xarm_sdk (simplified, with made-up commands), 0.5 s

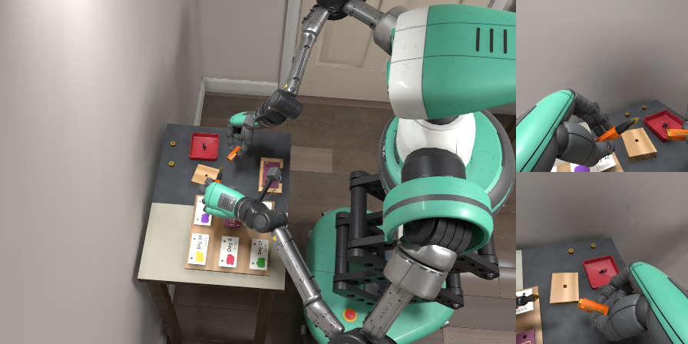R 483 -97 796, 12 36 -92, 78 -60 -13, 4, tips 15 33 124, 16 60 125, 7 44 68, -10 41 61, -21 40 55. L 519 28 805, 25 -59 -77, -95 2 -33, 10, tips 15 -32 125, 25 -58 126, 6 -58 126, -10 -43 57, -21 -39 53. Base. Camera 381 687 1988, 3 -52 -85, -99 -11 4
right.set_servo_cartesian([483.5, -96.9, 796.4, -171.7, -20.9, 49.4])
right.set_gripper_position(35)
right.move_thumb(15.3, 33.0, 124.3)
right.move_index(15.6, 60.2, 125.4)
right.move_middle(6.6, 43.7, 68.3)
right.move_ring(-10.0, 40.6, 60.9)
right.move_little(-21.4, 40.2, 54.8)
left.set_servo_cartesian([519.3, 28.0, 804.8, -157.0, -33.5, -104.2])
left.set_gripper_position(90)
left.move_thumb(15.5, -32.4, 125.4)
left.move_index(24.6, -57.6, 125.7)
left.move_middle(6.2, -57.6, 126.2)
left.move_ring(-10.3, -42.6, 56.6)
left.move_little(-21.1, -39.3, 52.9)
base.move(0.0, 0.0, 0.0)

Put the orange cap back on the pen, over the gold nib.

right.set_servo_cartesian([491.6, -75.8, 822.7, -162.1, -14.3, 59.6])
right.set_gripper_position(1)
right.move_thumb(15.4, 37.4, 123.4)
right.move_index(16.6, 55.9, 124.3)
right.move_middle(6.6, 43.6, 68.9)
right.move_ring(-10.2, 39.9, 61.4)
right.move_little(-21.0, 40.3, 54.7)
left.set_servo_cartesian([531.3, 43.4, 796.8, -152.1, -16.1, -109.8])
left.set_gripper_position(0)
left.move_thumb(18.2, -53.8, 118.2)
left.move_index(22.3, -47.5, 121.9)
left.move_middle(5.0, -45.7, 120.5)
left.move_ring(-10.6, -42.8, 56.1)
left.move_little(-20.7, -40.0, 52.7)
base.move(0.0, -0.1, 0.0)
